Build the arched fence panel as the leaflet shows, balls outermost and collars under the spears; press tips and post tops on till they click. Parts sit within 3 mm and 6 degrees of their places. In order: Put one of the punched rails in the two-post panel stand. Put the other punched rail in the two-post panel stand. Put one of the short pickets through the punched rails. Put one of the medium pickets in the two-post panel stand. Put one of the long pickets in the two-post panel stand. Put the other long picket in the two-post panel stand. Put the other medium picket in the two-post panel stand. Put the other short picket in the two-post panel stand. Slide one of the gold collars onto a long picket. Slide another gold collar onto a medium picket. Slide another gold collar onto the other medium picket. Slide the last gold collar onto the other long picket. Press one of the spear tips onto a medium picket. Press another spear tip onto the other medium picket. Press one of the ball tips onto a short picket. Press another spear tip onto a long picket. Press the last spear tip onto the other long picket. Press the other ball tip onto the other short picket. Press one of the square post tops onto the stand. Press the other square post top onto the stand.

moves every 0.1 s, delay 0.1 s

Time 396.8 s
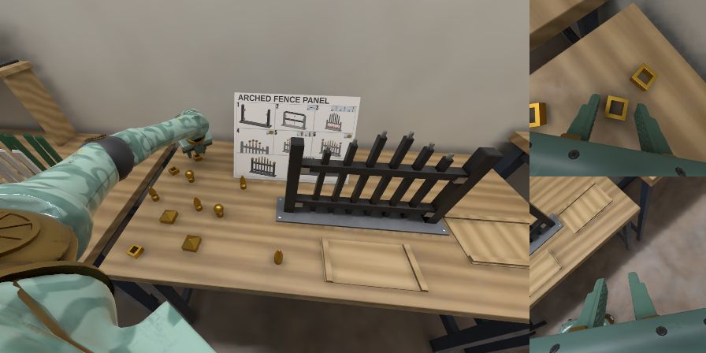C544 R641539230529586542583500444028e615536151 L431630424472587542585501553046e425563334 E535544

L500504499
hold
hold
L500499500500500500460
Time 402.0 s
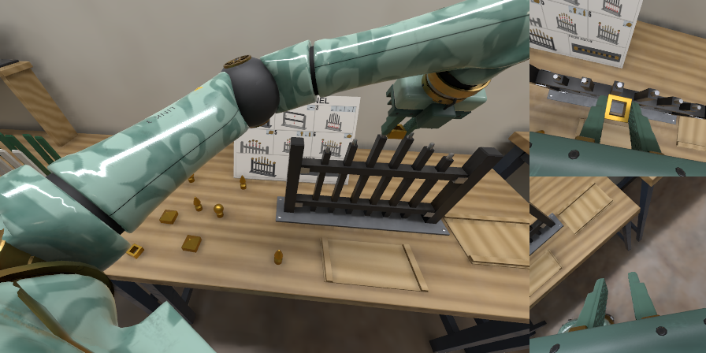C544 R641539230529586542583500444028e615536151 L567554348504586550600500492028e497528329 E535544

hold
L500500512
L501501522
L502503522
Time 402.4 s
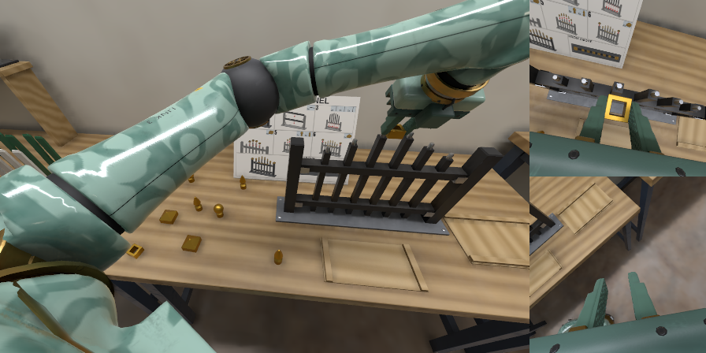C544 R641539230529586542583500444028e615536151 L567555350504586550600501492028e497528329 E535544

L501505514
L500509506
L499511502
L499509500
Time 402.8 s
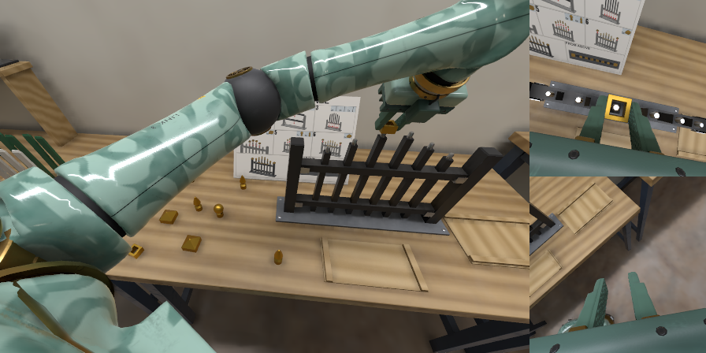C544 R641539230529586542583500444028e615536151 L568557356504586550600501492028e497532329 E535544

L500503500
hold
hold
hold
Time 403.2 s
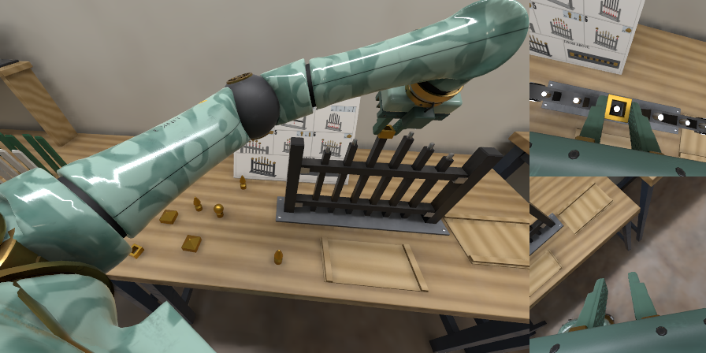C544 R641539230529586542583500444028e615536151 L568560356504586550600501492028e497533329 E535544

hold
L499500500
L499502499
L499506499
L499509500
hold
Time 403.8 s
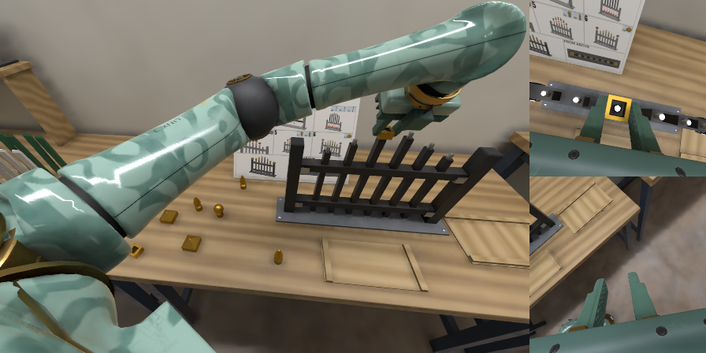C544 R641539230529586542583500444028e615536151 L568561356504586550600501492028e497534330 E535544

hold
L500499499
hold
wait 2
L499515500
